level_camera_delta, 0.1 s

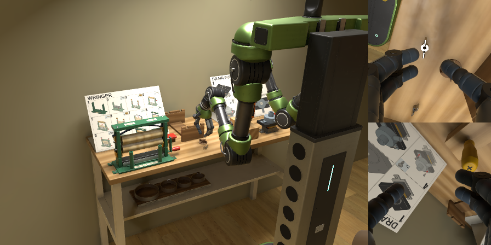R 374 557 1853, -19 93 32, -20 29 -94, 60, tips 0 -39 145, 12 38 146, -12 38 147. L 111 745 1576, 3 100 -3, -72 4 69, 26, tips 0 22 145, 12 -21 146, -12 -21 147. Base. Camera 840, 0 40 92, 100 -1 0

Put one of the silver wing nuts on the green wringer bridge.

R500500500500500500501t500499500i500500500m500500500 L512519501499504500499t500500499i500500500m500500500 B500500500
